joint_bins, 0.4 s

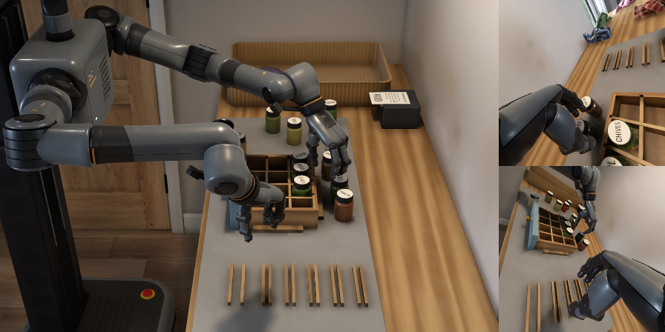R joints 62 101 -62 94 131 -61 -50, 547 -438 184, 1 -1 -100, 63 77 0, 49, tips 17 14 124, 27 79 125, 6 79 125, -13 40 67. L joints 71 10 -48 62 51 -65 13, 695 -119 123, 0 0 -100, -74 67 0, 49, tips 17 -14 124, 26 -79 125, 6 -79 125, -13 -40 66. Torso joints 589. Camera 599 -1515 1034, -5 84 -55, 100 5 -2

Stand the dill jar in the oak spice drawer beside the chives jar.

128 128 128 128 128 128 128 130 128 128 128 128 128 128 128 128 128 128 128 128 144 112 129 76 138 146 112 128 128 128 128 128 128 128 128 128 128 128 128 129 128
